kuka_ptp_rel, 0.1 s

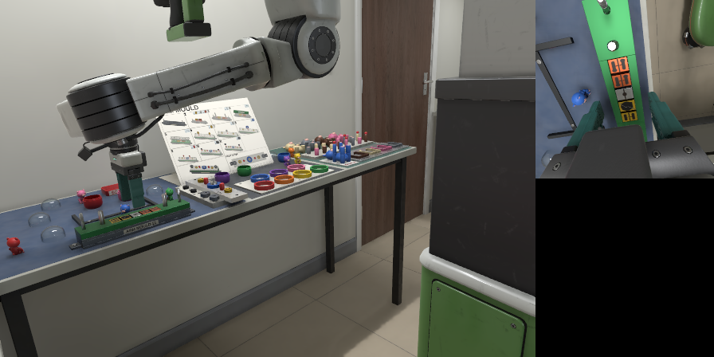R joints -92 78 95 99 -78 -87 75, 677 293 882, 0 0 -100, -99 -13 0, 70. Torso joints 408. Base. Camera -286 469 1171, 82 -50 -27, -53 -85 -7

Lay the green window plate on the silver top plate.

PTP_REL {A1 -0.01, A2 -0.59, A3 0.47, A4 -0.32, A5 0.64, A6 0.44, A7 0.18}
